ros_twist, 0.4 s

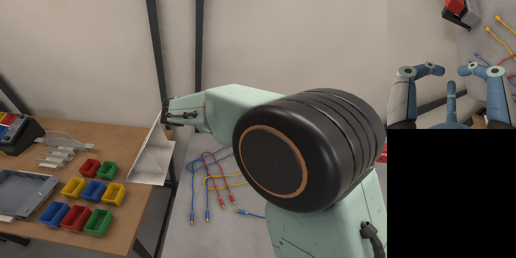R 562 176 1162, 56 -63 -53, -20 52 -83, 28, tips 0 -22 133, 19 11 133, -19 11 133. Base. Camera 54 222 1565, 75 11 -66, 14 -99 0

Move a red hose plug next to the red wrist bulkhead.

twist: {linear: {x: -0.050, y: -0.031, z: -0.103}, angular: {x: 0.21, y: 0.04, z: -0.93}}
gripper: {position: 0.028}
thumb: {thumb_x: 0.000, thumb_y: 0.000, thumb_z: 0.000}
index: {index_x: 0.000, index_y: 0.000, index_z: 0.000}
middle: {middle_x: 0.000, middle_y: 0.000, middle_z: 0.000}
cmd_vel: {linear: {x: 0.000, y: 0.000}, angular: {z: 0.000}}
